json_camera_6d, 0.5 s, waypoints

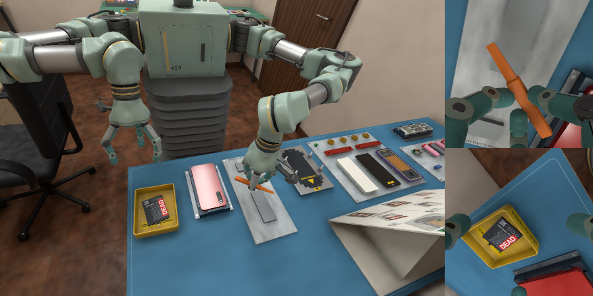R -230 12 542, -4 88 47, 76 -28 59, 100, tips 0 -58 147, 51 28 146, -50 29 147. L 93 96 578, -9 70 71, -38 63 -67, 14, tips 0 18 147, 11 -7 147, -12 -7 145. Base. Camera 1345, 9 -70 -71
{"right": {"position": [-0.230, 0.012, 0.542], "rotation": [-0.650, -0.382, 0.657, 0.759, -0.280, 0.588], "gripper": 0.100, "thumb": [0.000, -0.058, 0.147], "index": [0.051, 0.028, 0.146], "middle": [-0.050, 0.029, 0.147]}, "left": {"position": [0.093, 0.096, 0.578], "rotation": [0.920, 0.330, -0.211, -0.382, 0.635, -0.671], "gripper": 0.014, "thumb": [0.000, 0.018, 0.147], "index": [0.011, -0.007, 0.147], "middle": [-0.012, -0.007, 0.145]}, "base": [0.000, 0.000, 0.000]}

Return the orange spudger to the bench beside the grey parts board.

{"right": {"position": [-0.230, 0.012, 0.542], "rotation": [-0.650, -0.383, 0.657, 0.759, -0.281, 0.588], "gripper": 0.100, "thumb": [0.000, -0.059, 0.147], "index": [0.051, 0.028, 0.146], "middle": [-0.051, 0.029, 0.146]}, "left": {"position": [0.153, 0.047, 0.633], "rotation": [0.517, 0.640, -0.568, -0.851, 0.317, -0.419], "gripper": 0.000, "thumb": [0.000, 0.010, 0.143], "index": [0.010, -0.001, 0.145], "middle": [-0.013, -0.003, 0.144]}, "base": [0.000, 0.000, 0.000]}
